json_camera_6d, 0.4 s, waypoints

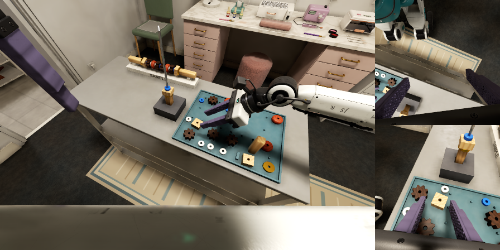R 73 -24 541, -63 24 74, 33 -78 53, 54. L -269 -32 233, 0 57 82, -99 9 -6, 128. Camera 1257, 0 -57 -82
{"right": {"position": [0.073, -0.024, 0.541], "rotation": [-0.699, -0.581, -0.416, 0.330, -0.779, 0.533], "gripper": 0.054}, "left": {"position": [-0.269, -0.032, 0.233], "rotation": [0.103, 0.820, -0.564, -0.995, 0.085, -0.058], "gripper": 0.128}}

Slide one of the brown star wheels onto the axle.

{"right": {"position": [0.105, 0.018, 0.545], "rotation": [-0.701, -0.577, -0.419, 0.320, -0.780, 0.538], "gripper": 0.054}, "left": {"position": [-0.269, -0.032, 0.233], "rotation": [0.103, 0.820, -0.563, -0.995, 0.084, -0.059], "gripper": 0.128}}
